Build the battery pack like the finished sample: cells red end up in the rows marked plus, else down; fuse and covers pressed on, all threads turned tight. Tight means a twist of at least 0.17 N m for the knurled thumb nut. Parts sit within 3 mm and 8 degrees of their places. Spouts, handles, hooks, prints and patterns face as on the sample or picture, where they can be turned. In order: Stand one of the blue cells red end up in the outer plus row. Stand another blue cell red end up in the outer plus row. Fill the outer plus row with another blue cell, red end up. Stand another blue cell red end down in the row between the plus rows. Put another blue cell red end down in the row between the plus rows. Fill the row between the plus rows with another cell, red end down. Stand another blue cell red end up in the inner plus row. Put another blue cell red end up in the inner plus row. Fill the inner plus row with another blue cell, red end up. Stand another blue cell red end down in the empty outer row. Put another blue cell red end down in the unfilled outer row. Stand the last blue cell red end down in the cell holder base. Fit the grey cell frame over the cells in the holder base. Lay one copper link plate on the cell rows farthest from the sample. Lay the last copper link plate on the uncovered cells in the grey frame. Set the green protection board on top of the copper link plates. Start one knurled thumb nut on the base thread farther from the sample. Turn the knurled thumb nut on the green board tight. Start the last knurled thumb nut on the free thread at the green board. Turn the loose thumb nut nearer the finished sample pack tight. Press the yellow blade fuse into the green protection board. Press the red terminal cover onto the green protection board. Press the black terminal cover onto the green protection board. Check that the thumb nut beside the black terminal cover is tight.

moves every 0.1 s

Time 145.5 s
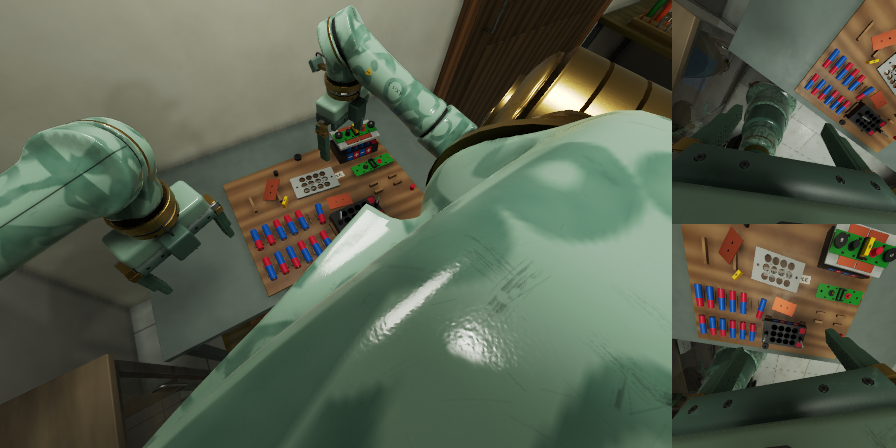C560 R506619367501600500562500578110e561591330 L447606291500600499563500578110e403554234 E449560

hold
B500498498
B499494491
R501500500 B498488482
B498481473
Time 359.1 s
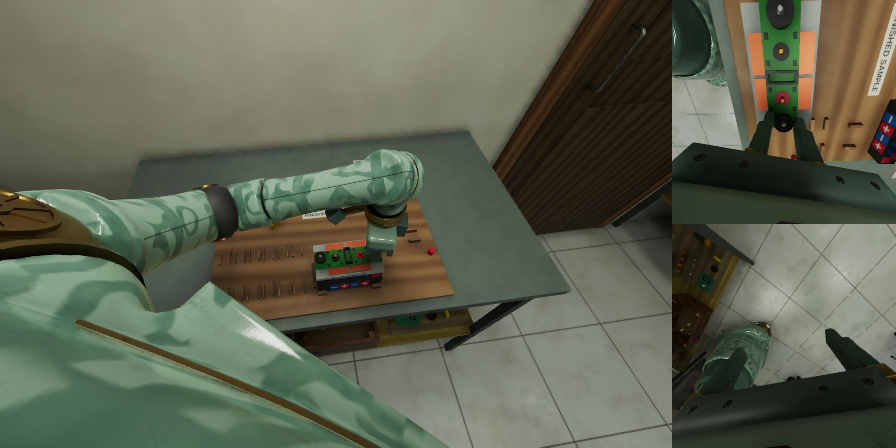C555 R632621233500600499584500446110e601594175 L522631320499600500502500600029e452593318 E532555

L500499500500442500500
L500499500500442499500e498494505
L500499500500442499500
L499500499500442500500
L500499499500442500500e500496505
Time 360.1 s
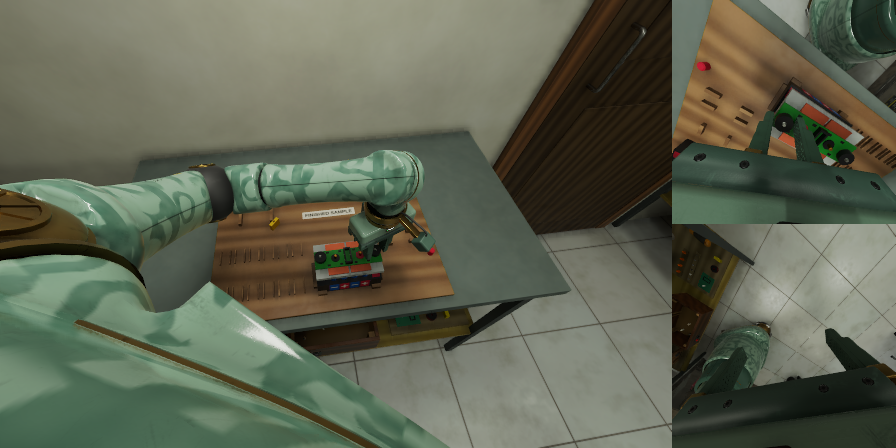C555 R632621233500600499584500446110e601594175 L522631320500600500417500444029e451586324 E532555

L499500500500442500500
L500499501499442500500e500496504
L500499500499442500500
L500499499500443500500
L500500500500443500500e499496503
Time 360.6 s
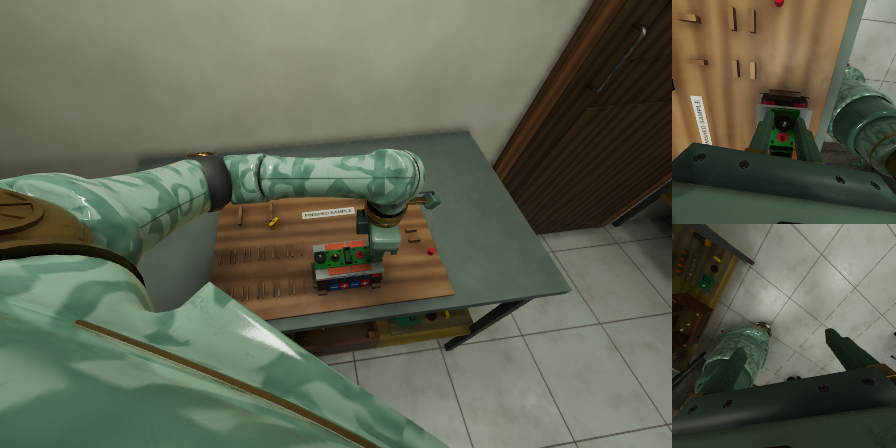C555 R632621233500600499584500446110e601594175 L522631320499600500510500401029e450583326 E532555

L500500500500442499500
L500499500500442499500
L499499499500442500500e500495503
L499500499500442500500
L500500500500442500500
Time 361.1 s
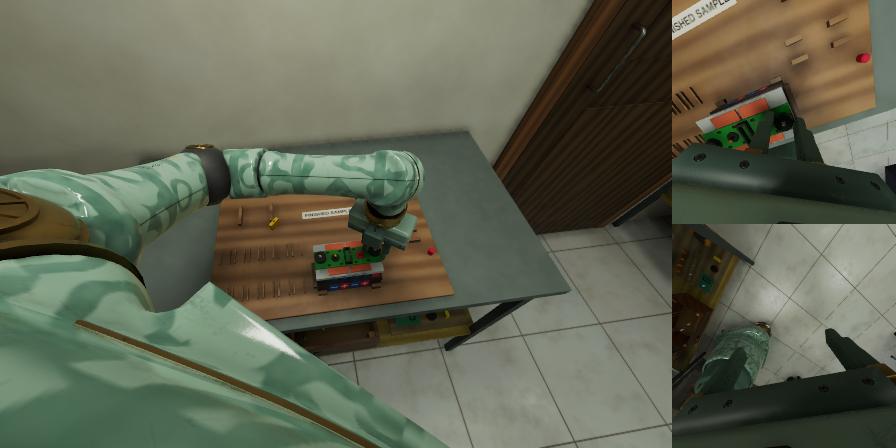C555 R632621233500600499584500446110e601594175 L521631320499600500593501463029e450581328 E532555

L500499500500442499500e500496502
L500499500500442499500
L500500499500455499500
L500500500499478500500
hold
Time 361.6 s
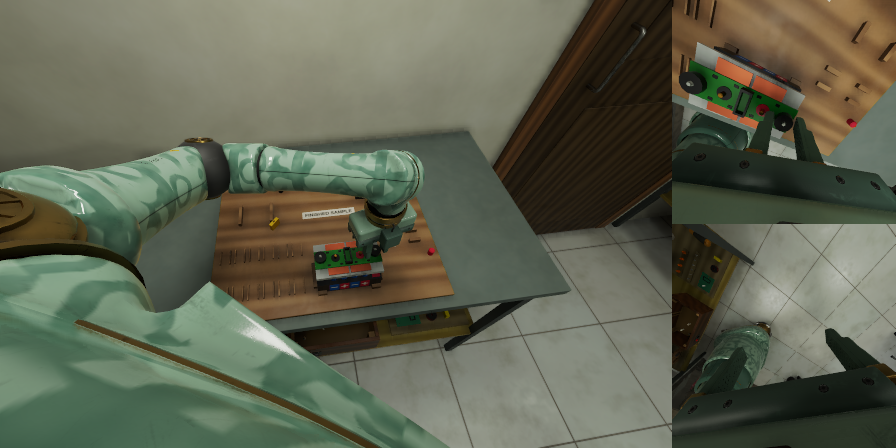C555 R632621233500600499584500446110e601594175 L522631321499600499593501536029e450579329 E532555

L500499500500500500500
hold
hold
L499500499500500500471
hold
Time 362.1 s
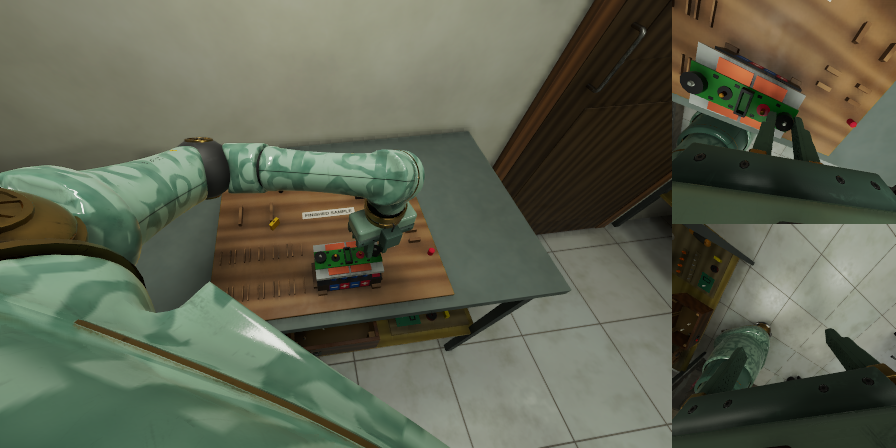C555 R632621233500600499584500446110e601594175 L521631321499600500593501536023e450578329 E532555

L500500500
hold
L500500500500513500500
L500500500500536500500e500505497
L500500500500553500500
L500500500500557500500
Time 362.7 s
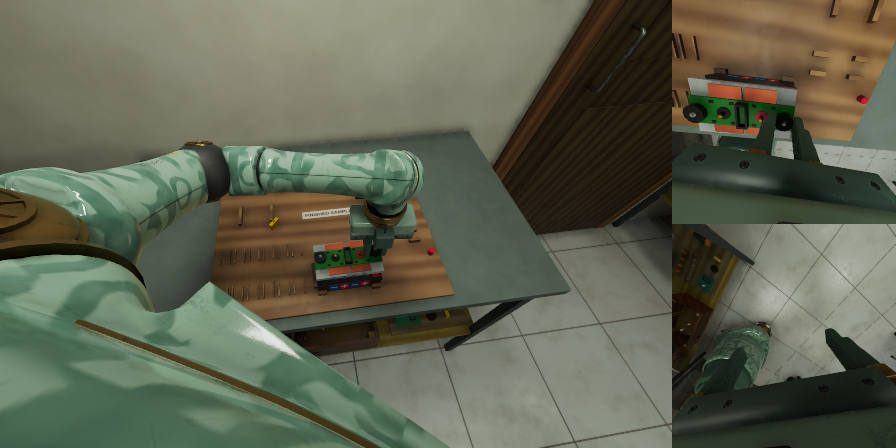C555 R632621233500600499584500446110e601594175 L521631321500600500600500490023e450580328 E532555

L500500500500558500500e500506496
L500500500500558500500
L500500500500558500500
L500500500501558500500e501506496
L500500500501558500500
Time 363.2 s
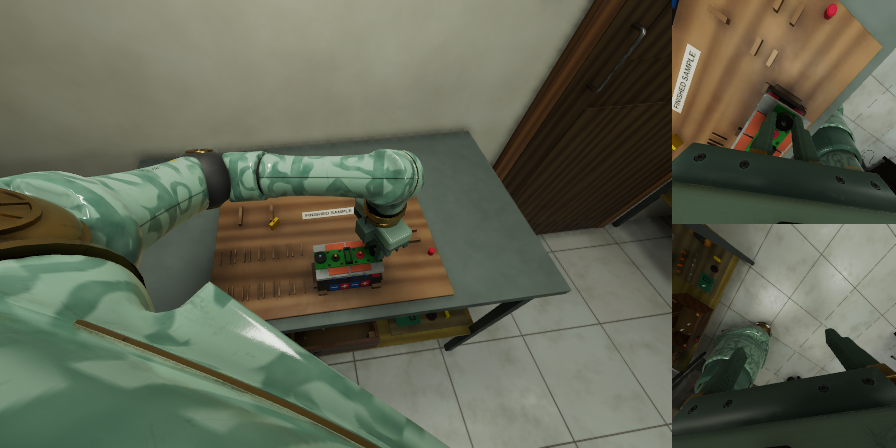C555 R632621233500600499584500446110e601594175 L521631321500600499538500407023e450582327 E532555

L500500500501558500500
L500500500501558500500e502506495
L500500500501558500500
L500500500501558500500
L500500500501559500500e502507495
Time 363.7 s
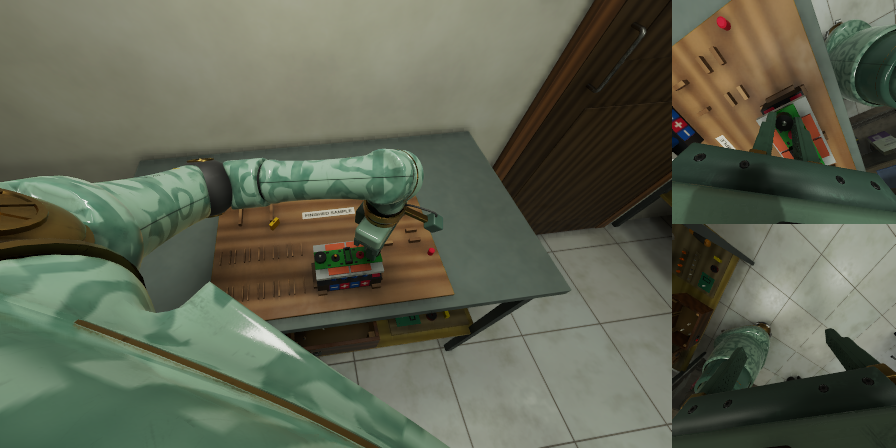C555 R632621233500600499584500446110e601594175 L521631321500600499436499423023e450585325 E532555

L500500500501558500500
L500500500501558500500
L500500500501550500500
L500500499500535500500e501505495
L500500500500500500500
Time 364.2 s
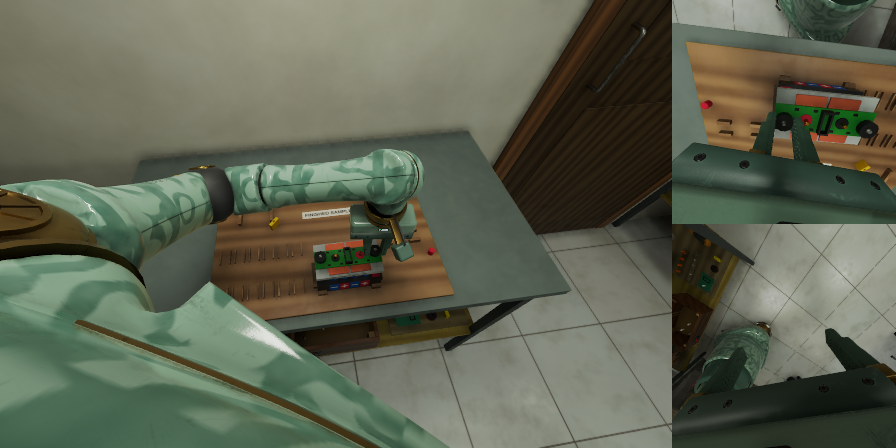C555 R632621233500600499584500446110e601594175 L522631321499600500400499500023e451587323 E532555

hold
hold
hold
hold
L500500500500500500500
L500500500500506500500
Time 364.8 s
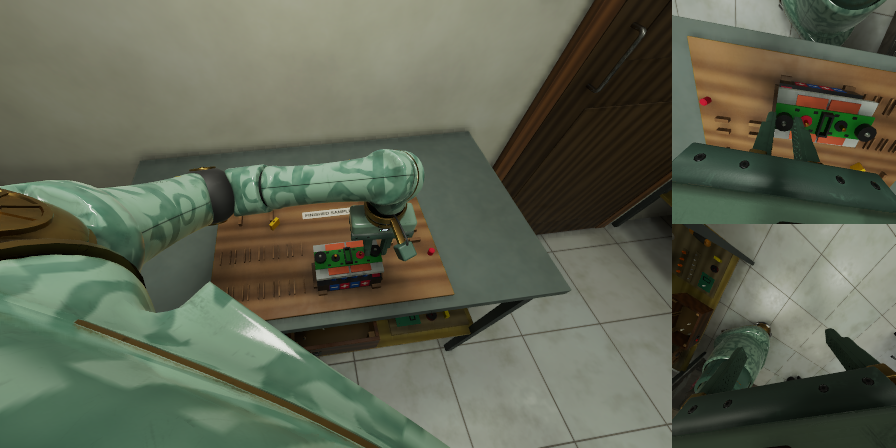C555 R632621233500600499584500446110e601594175 L522631321499600500400499496023e451587323 E532555

L500500500500511500500
L500500500500510500500
hold
hold
L500500500500501500510
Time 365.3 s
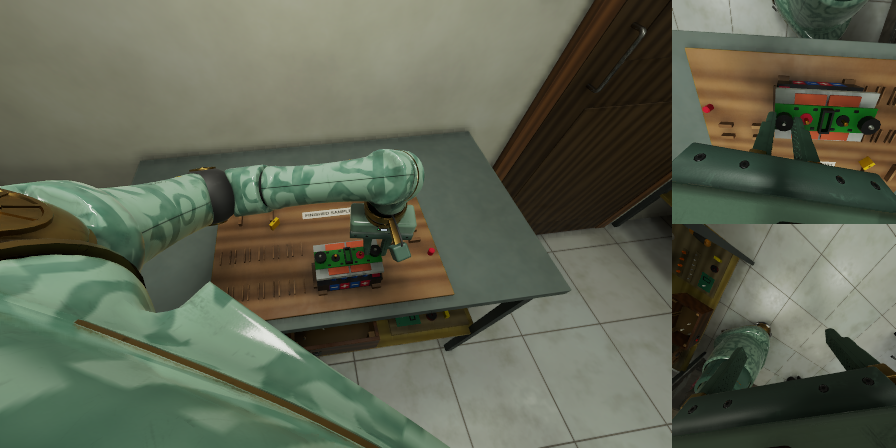C555 R632621233500600499584500446110e601594175 L522631321499600500400499505023e451587323 E532555

L500500500500501500506
hold
hold
L499498499
L499492500500499500500
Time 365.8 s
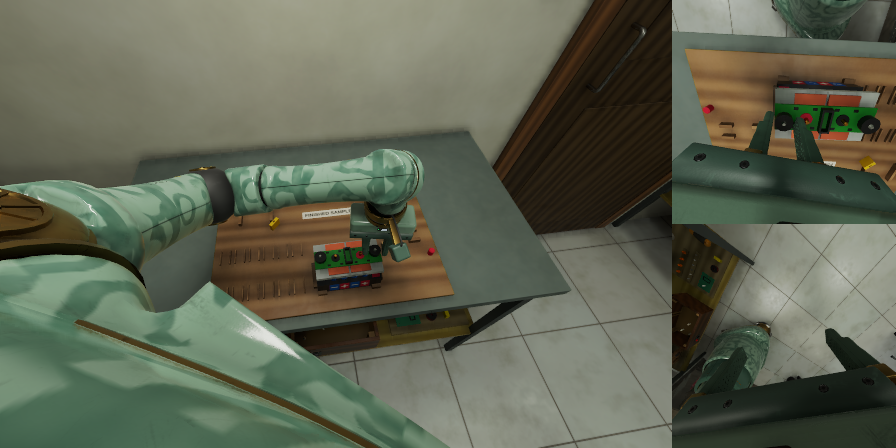C555 R632621233500600499584500446110e601594175 L521630321499600499400499506029e451587323 E532555

L497487501500496500500
L484488508500490500500
L468494516500483500510
L457502521500478500500
L452508523500477500500
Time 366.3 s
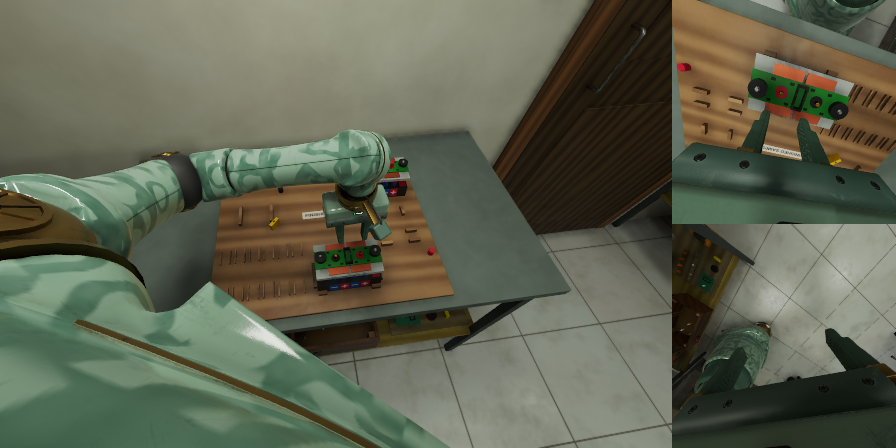C555 R633621233500600499584500446110e601594175 L507628328500600500402500478039e439582326 E532555

L451510524500476500500
L451511524500476500500e454493489
L451511524500477500500e457491487
L451511524500477500500
L452512523500477500500
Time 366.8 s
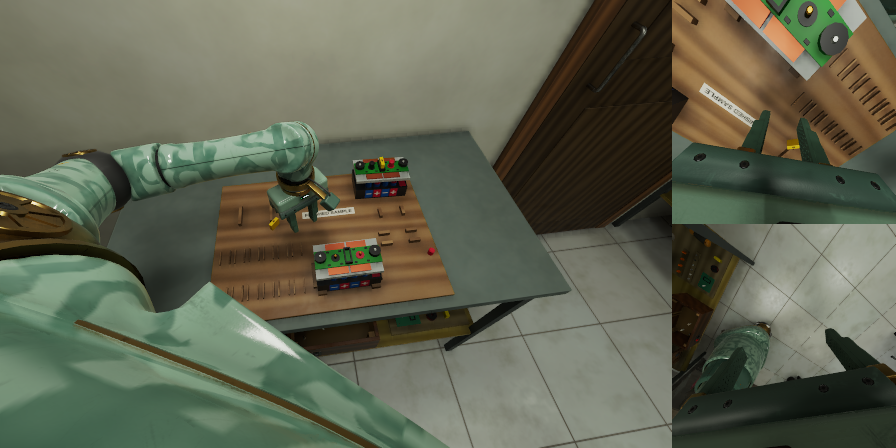C555 R632621233500600499584500446110e601594175 L483633340500600499419500442039e414576320 E532555

L454513522500477500500
L457515521500478500500
L464517518500481500500
L475517512500486501500
L487515506500492501500
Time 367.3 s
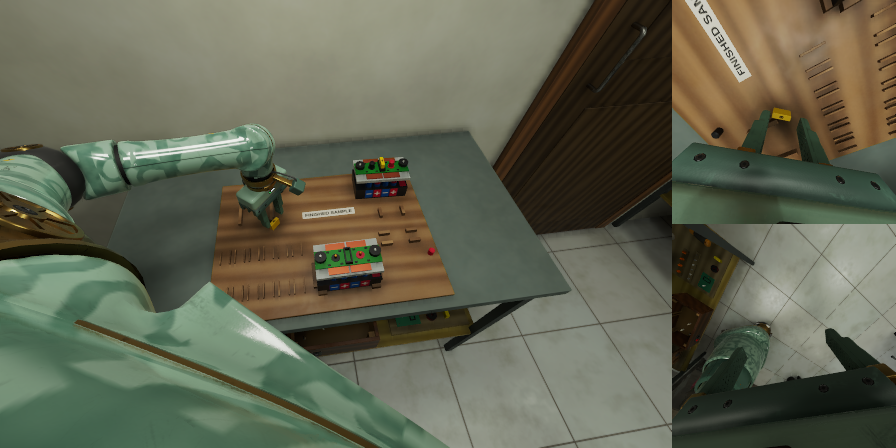C555 R632621233500600499584500446110e601594175 L463642350500600499447499415039e402570315 E532555

L496509502
L499503500500499500500
hold
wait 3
L501499499
hold
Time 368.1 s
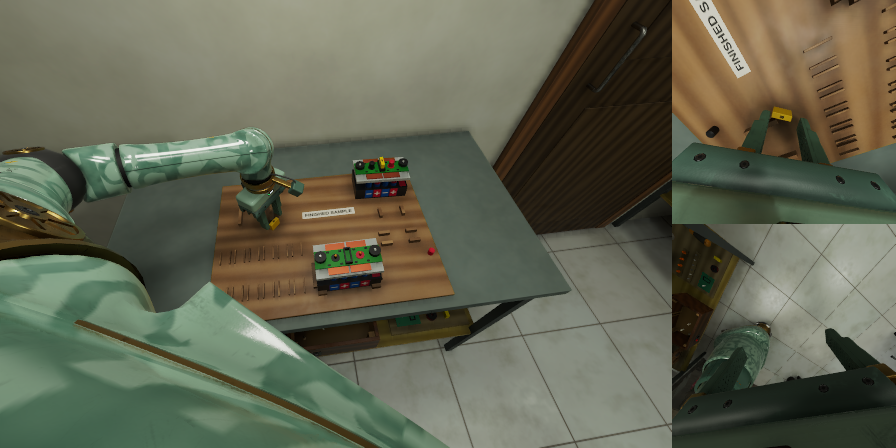C555 R632621233500600499584500446110e601594175 L462644351500600499448499414039e402571315 E532555

hold
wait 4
L500502501500501500500
L501504501500502500500
L501508501
L500510501501501500500
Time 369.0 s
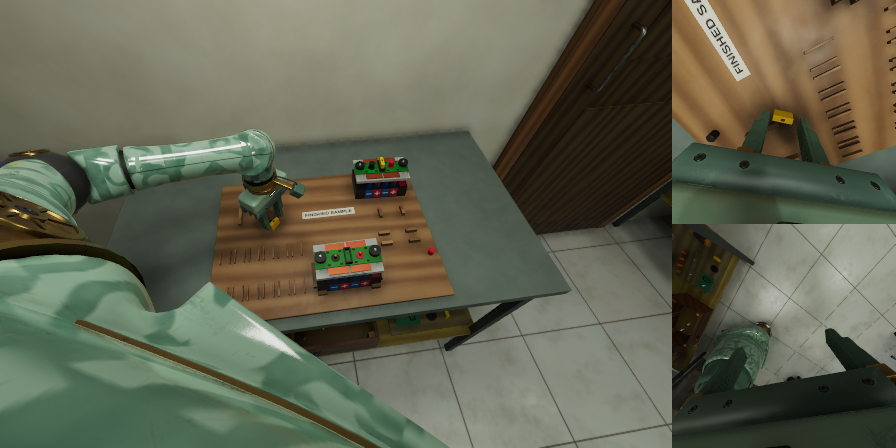C555 R632621233500600499584500446110e601594175 L463646351500600499447499415039e403572315 E532555

L499509500
L500505500
L500502500
L500500500500500500461
hold
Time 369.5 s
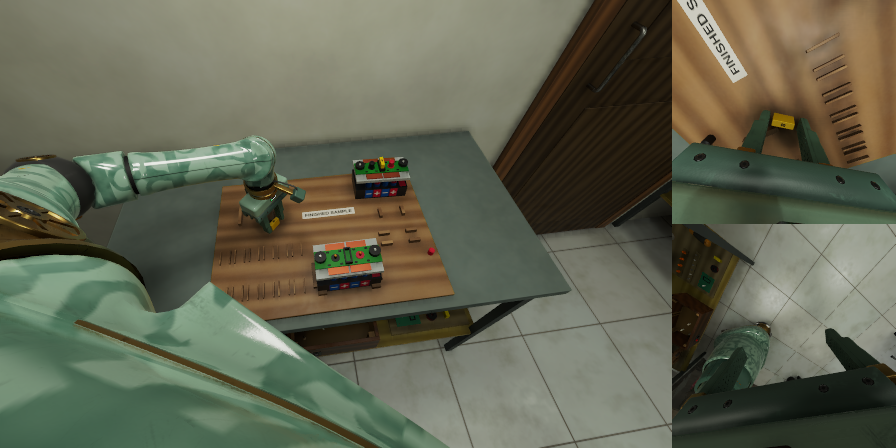C555 R632621233500600499584500446110e601594175 L462648351500600500446500416030e404574314 E532555

hold
hold
L500498500
L501492499500502500500
L502484498500506500500
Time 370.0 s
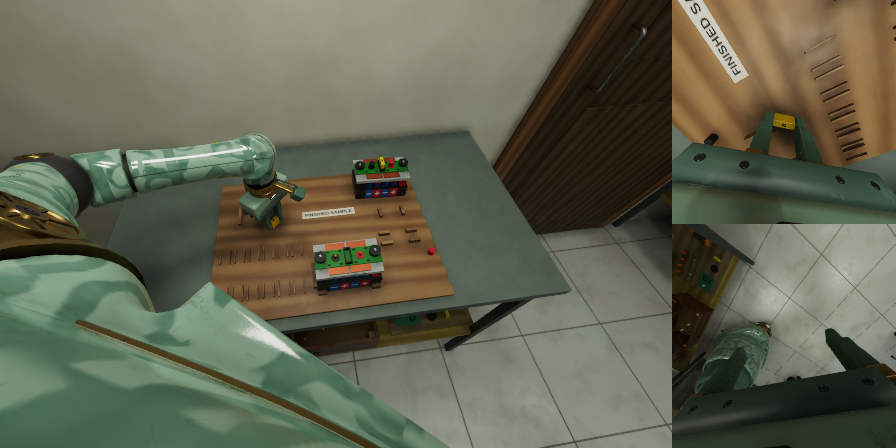C555 R632621233500600499584500446110e601594175 L463646351500600500444500417028e404573314 E532555

L508479494500517500500
L515477489500529500500
L522480484500537500500
L525484481500539500500
L527486480500540500500
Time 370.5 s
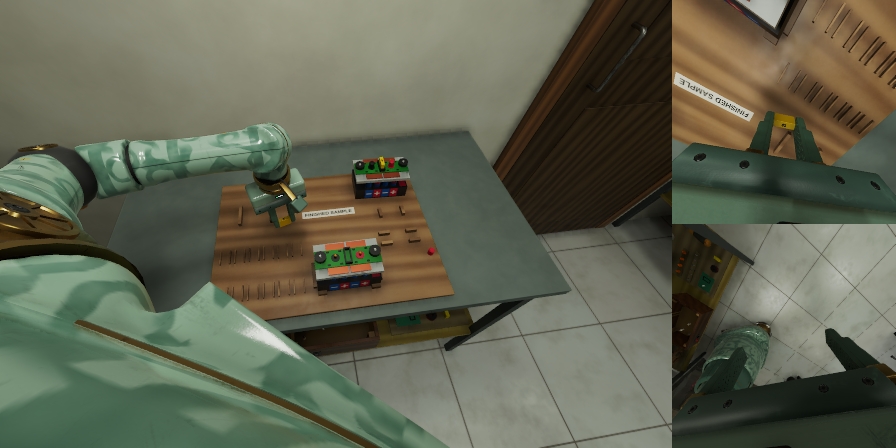C555 R632621233500600499584500446110e601594175 L473636343500600500407500463028e405571317 E532555

L528487480500541500500e517512505
L528488480499541500500e519513505
L528488480499541500500
L527488480500541500500
L527489480500540500500
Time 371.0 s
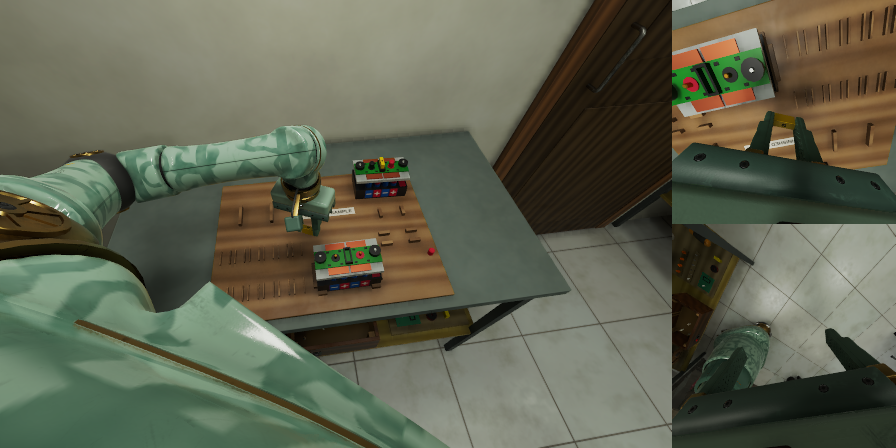C555 R632621233500600499584500446110e601594175 L488629333500600499408500539028e416577320 E532555

L527489480500540500500
L528489480500540500500
L528489480500540500500e528510506
L527490480500540500500e529510504
L525493482500538500500e527508503
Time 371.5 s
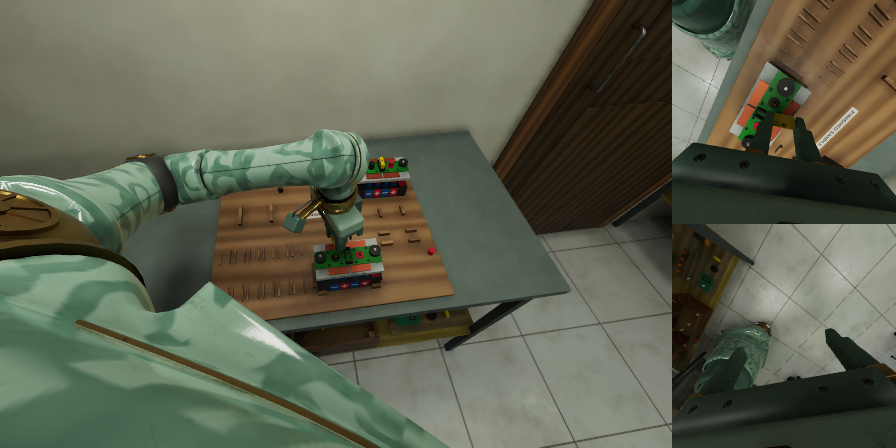C555 R632621233500600499584500446110e601594175 L503624322500600500460500592028e430582324 E532555

L521497484500533500500e524508501
L512504490500521500500
L504509496500510499500
L500507499
hold
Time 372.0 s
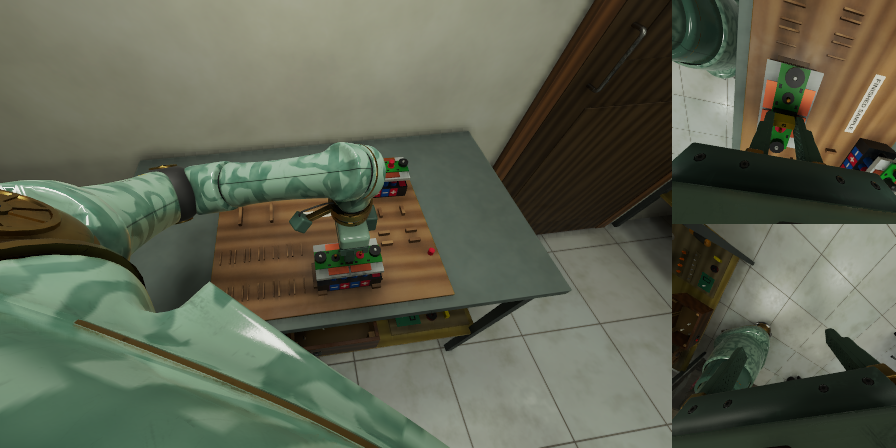C555 R632621233500600499584500446110e601594175 L507626318500600500487500599028e437586323 E532555

hold
hold
L500500500500500501500
hold
hold
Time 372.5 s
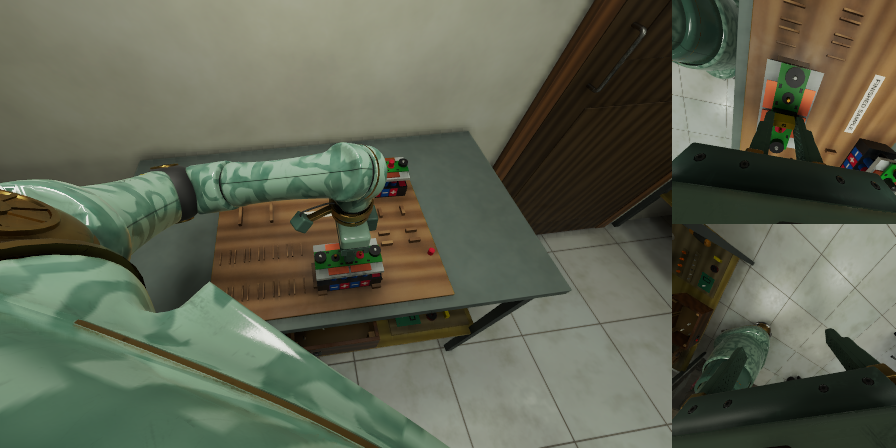C555 R632621233500600499584500446110e601594175 L507626318499600500487500599028e437586323 E532555

hold
hold
L500500500500501501500
L500502500
L501504500
L500505500
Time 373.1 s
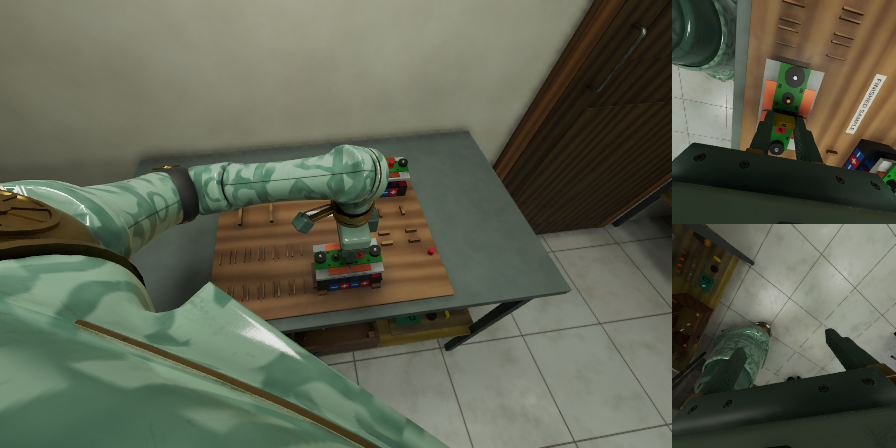C555 R632621233500600499584500446110e601594175 L507627318498600500488500599028e438586323 E532555

L500505500
L500507500
L500508500
L500509500
L500511500
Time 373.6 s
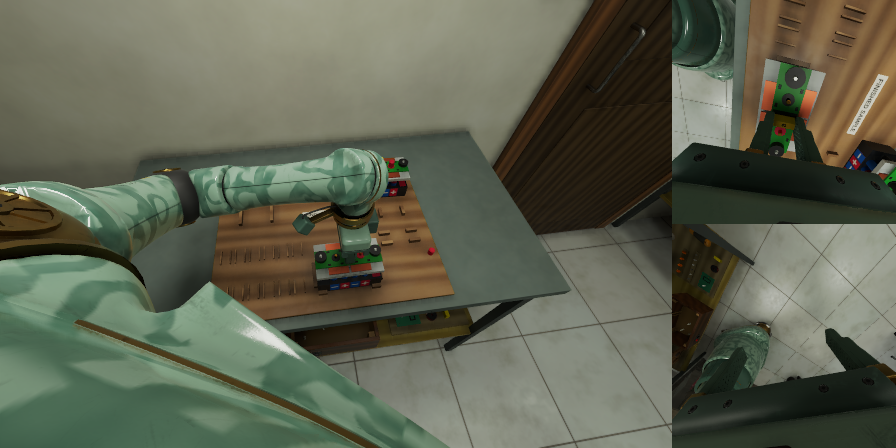C555 R633621233500600499584500446110e601594176 L508629319499600500488500599028e438587322 E532555

L500513500
L500513500
hold
L500509500
L500507500
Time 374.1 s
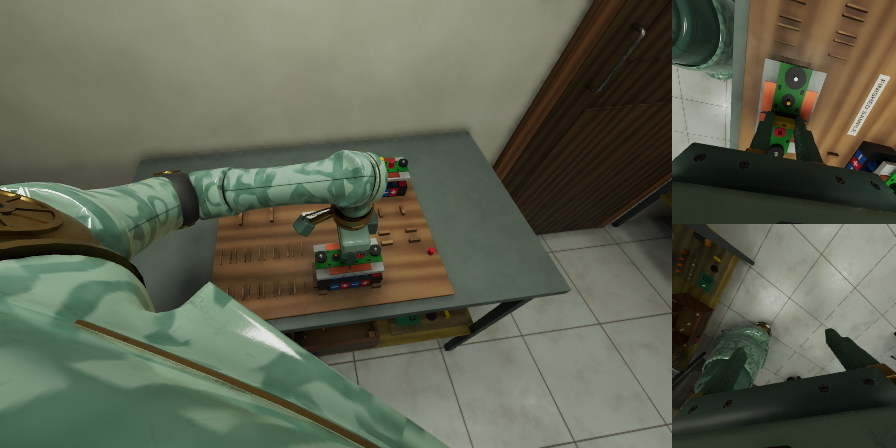C555 R633621233500600499584500446110e601594176 L508630319499600500488500599028e438588322 E532555

L500505500
L500502500
L500501500
hold
hold
L500500500
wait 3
L500500500500500500510
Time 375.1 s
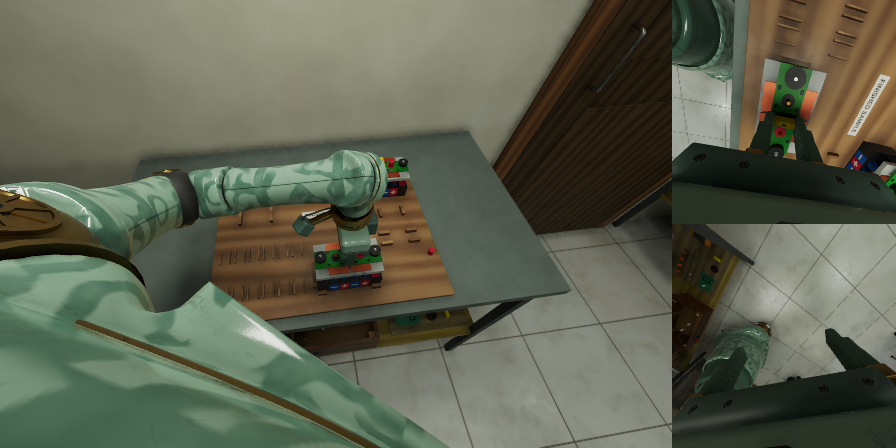C555 R632621233500600499584500446110e601594175 L507630319499600500488500599028e437587322 E532555

L500500500500500500507
hold
hold
L500497499
L500491499
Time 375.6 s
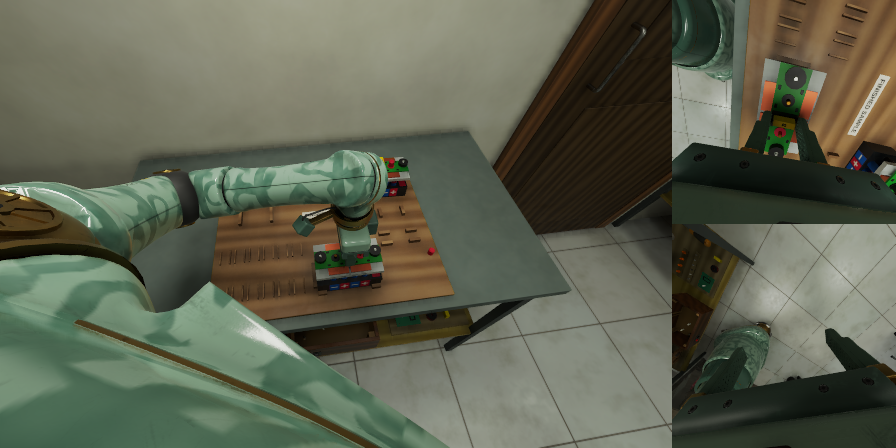C555 R632621233500600499584500446110e601594175 L507629318498600500488500599035e437587322 E532555

L505485501500496500500
L518484504500487500500
L533490508500479500500
L544502511500474500500
L550513512500471500491
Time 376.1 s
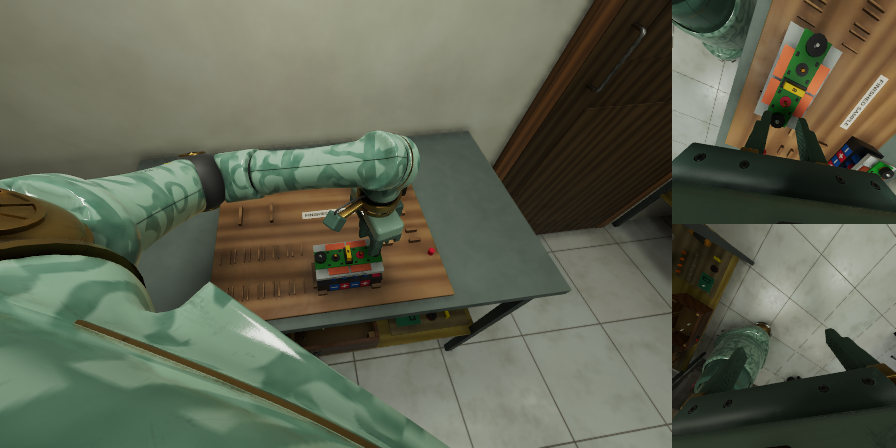C555 R632621233500600499584500446110e601594175 L520625322498600499461500592035e451583326 E532555

L552519513500471499500e549510488
L552520513501472499500e549510484
L550521512501472499500
L548521511501473499500
L543523510501475499500
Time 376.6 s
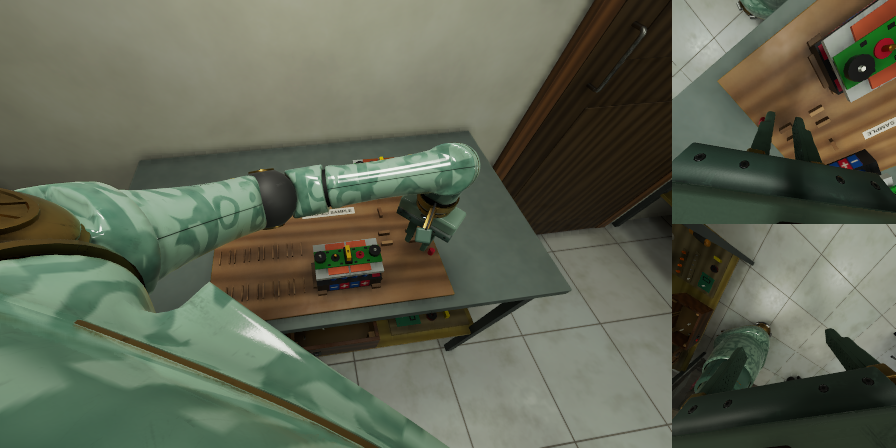C555 R632621233500600499584500446110e601594175 L548635328498600498420499560026e477585318 E532555

L536524509502478499500
L522522506502485498500
L511516503501492498500
L503509501
L500503500501499499500
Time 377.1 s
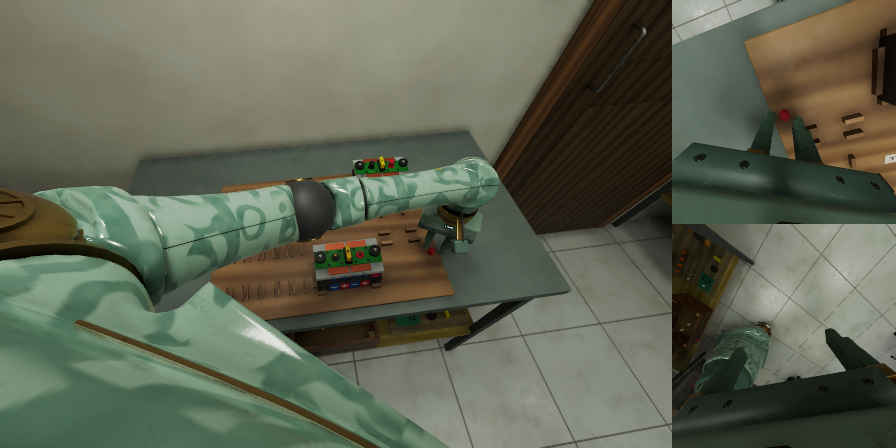C555 R632621233500600499584500446110e601594175 L559645331499600499408500539026e490583312 E532555

L500500500
hold
hold
L499500500
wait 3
L499502500
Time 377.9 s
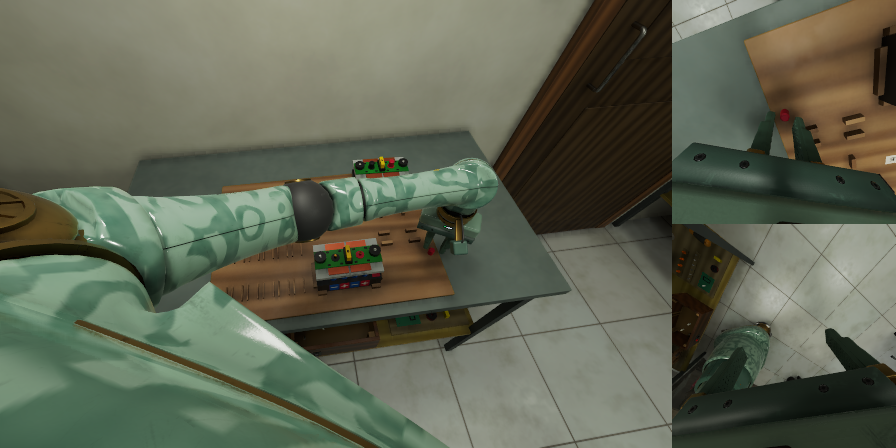C555 R632621233500600499584500446110e601594175 L559645331500600500408500538026e489584312 E532555

L498505500
L498509500
L499511500
L500509500
L500506500
